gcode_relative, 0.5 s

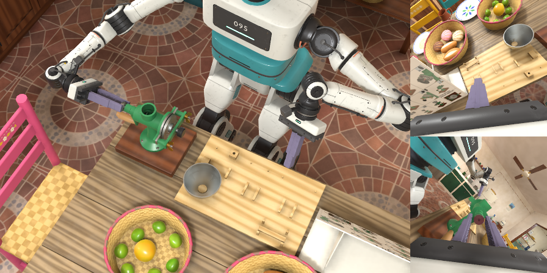R 480 -232 163, -11 99 1, 74 8 67, 38. L 386 323 202, 49 10 -87, -21 -95 -22, 0. Base. Camera 1127 524 1664, -41 -27 -87, -55 84 -1

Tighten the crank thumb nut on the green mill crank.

T1 G91 G1 X0.4 Y-0.2 Z0.4 A1.6 B-13.2 C-0.4 S0.2
T2 G91 G1 X0.0 Y0.0 Z0.0 A0.0 B0.0 C0.0 S0.6
